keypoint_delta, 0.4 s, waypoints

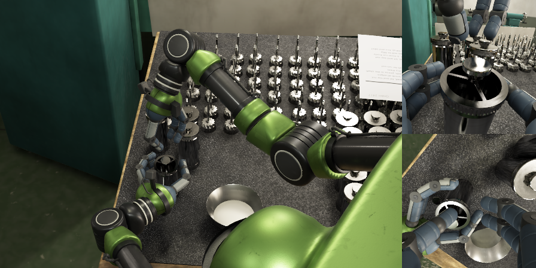R -95 997 1059, 0 100 0, 69 0 73, 27, tips 0 -23 146, 12 22 147, -12 22 147. L -95 1059 1046, 19 2 98, 98 0 -19, 54, tips 0 35 145, 12 -37 146, -12 -35 146. Camera 1157, -1 68 73, 100 1 0

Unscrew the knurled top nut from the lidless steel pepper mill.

R500500499499500501500500500t500500500i500500500 L494500484520499495485499503t500510500i500493500m500491500
